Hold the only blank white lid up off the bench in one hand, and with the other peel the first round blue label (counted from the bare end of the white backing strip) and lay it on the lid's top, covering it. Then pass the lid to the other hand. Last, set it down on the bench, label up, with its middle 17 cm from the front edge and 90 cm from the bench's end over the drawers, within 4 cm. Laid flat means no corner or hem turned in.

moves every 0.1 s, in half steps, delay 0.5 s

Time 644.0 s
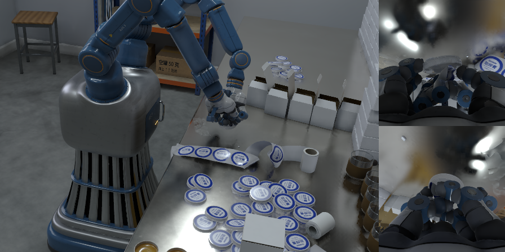C529 R543680595545585528421523557000t500505600i521500606m481496603e472572577 L543683597483583446583483447053t500534608i516465610m485452614e510586665

R500494500521496495500
R503494499526496493500
R503492499526496493500e487528451
R502492501526496493500e487528455
R503494499526496493500e493526465
R502496501516498495500
hold
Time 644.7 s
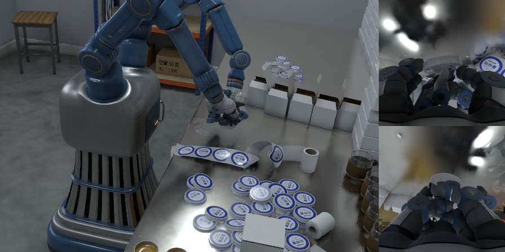C529 R543680595546582535421519558000t500505600i521500606m481496603e471574573 L543683597483583446583483447053t500534608i516465610m485452614e510586665

R499498502
hold
Rt500503497i495493494m503497497
Rt500497501i495497497m503502500
Rt500486506i496508501m503512505
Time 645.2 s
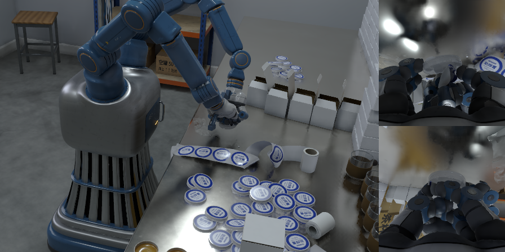C529 R544678594548569553420511559000t500505599i521500606m481496603e469581563 L543683597483583447583483447053t500534608i516465610m485452614e510586665

Rt500477510i495515503m504519506
Rt500477509i495518505m502518506
Rt500479507i495518504m502514504
Rt500484503i495514503m502509502
Rt500486503i496508501m502507502
Ri499501501m502507502
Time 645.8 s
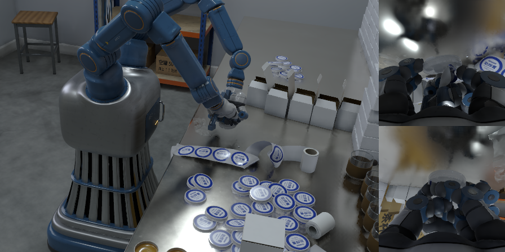C529 R544678595548569553420511559000t500498602i520503606m481502605e469581563 L543683597483583447583483447053t500534608i516465610m485452614e510586665

Rt500491503i501497500
Rt500493504m500506502
hold
Rt500494502i500498499m499501500
R500500500t500504498i500494496m499494496
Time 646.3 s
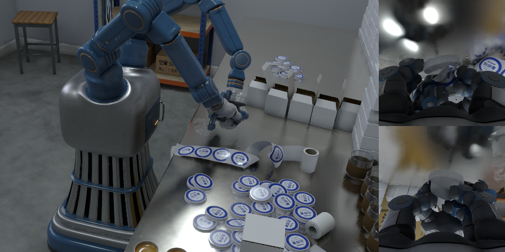C529 R544678594548569553420511559015t500480606i514520609m485515609e469580563 L544683597483583446583483447054t500535608i516465610m485451614e510587665

R497500496t500510493i500490493m499489493
R496500495t500512492i500489492m499488492
R494498495t500510493
Rt500506497i500495497m500494497
Rt500501502i500498501m500498501
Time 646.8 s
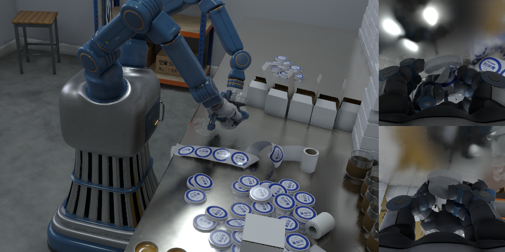C529 R544678594548569554420511559015t500479606i515517609m486517609e469580563 L544683597483583446583483447054t500536609i516466610m485451614e510587665

Rt500498505i500501504m500501504
Rt500496505i500502504m500502505
Rt500496504i500503503m500502505
Rt500496504i500503503m500501505
Rm500501504
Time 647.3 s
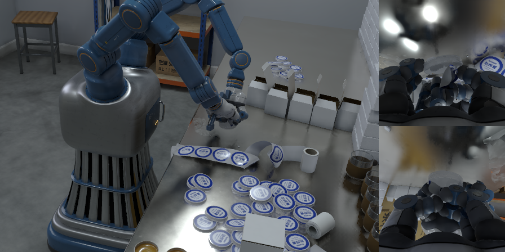C529 R543678593548569553420511559000t500490599i515506602m485505602e468580563 L543683597483583447583483447054t500535608i516466610m485452614e510586665

Rt500497502i500502502m500501502
Ri500501502m500501501
Rt500498501i500501502m500501501
R495496497t500494504i500507505m500508504 L499496502
R491490491499500497500t500481508i500522508m500524507 L499492502
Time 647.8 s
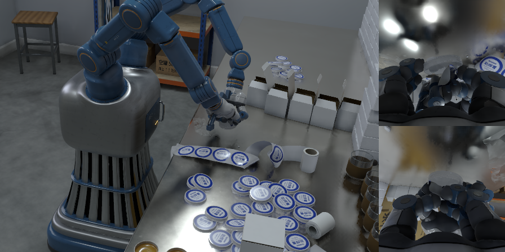C529 R543678593548569553420511559000t500486606i515509607m485507610e468580563 L543683597483583447583483447054t500535608i516466610m485452614e510586665

R488486485497496492500t500471508i500532507m500534506 L498490499
R485486481494490486500t500473506i500530505m500529504 L498490499
R485486476491488482500t500478503m500523501 L498488499
R484484478490486481500t500486500i500513500 L500486500499500502500
R485482481488484480500t500495500i500506500m500507499 L500484500496500503500
R487484482487484477500 L499482502
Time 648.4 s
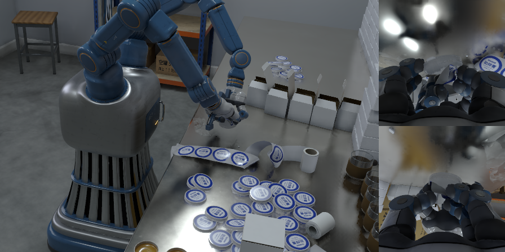C529 R542676592549569553420513558020t500476611i515519614m485518615e467579562 L543682597483583447583483447054t500535608i516466610m485452614e510586665

R490484485485482476500t500501500 L499480502498502504500
R490484488485482476500 L500480500498502504500
R492484489486480475500t500501500 L500480500496500503500
R492484489488480476500 L500480500
R494484490487482477500 L500480500498500504500
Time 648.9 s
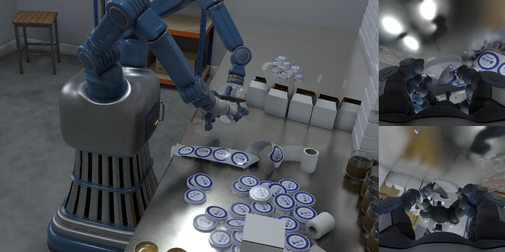C529 R538672586554565554417532545071t500451615i515545617m485544617e460578559 L543678597482582445583483447054t500535608i516466610m485452614e509585666

R495484493485482476500 L500480500498500504500
R496484495486480475500 L499482502498500504500
R496486498488480476500 L497484501496500503500
R498490499487480477500 L500486500496500503500
R500490500485480476500 L500488500498500504500
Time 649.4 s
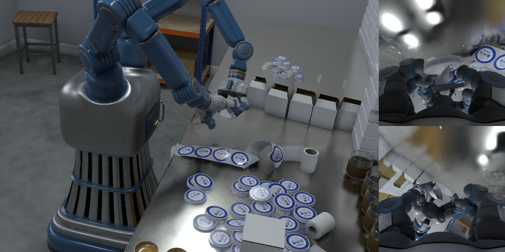C529 R536668583559559556421555525070t500452615i515545617m485545617e454577557 L543673597480580444583484447054t500535608i516466610m485452614e508582668

R498494499486480475500 L500492500498500504500
R498498499488478476500 L500494500
R500500500488478476500 L500496500497500501500
R500504500488480476500
R498508499488480476500
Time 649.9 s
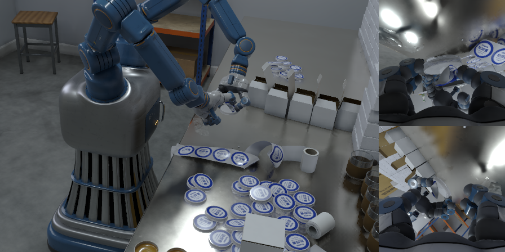C529 R535665582561553560433574502070t500453615i515545617m485545617e451578555 L543669597477578442584485448054t500535608i516466610m485452614e508581669

R498510499488480476500
R497512501491480475500e498532474
R497512501491480475500
R498508499493486483500
hold
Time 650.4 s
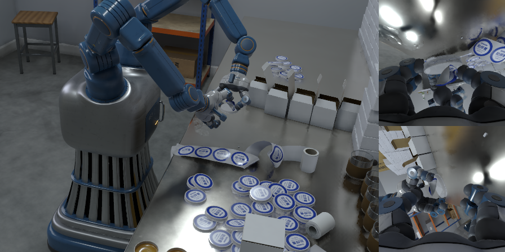C529 R535665582560545566456588479070t500453615i515545617m485545617e450583550 L543668597476577440584486448054t500535608i516466610m485452614e508581670

R499498502 L499500502
hold
R501500503
R512504515501502503500
R523508530500502504500
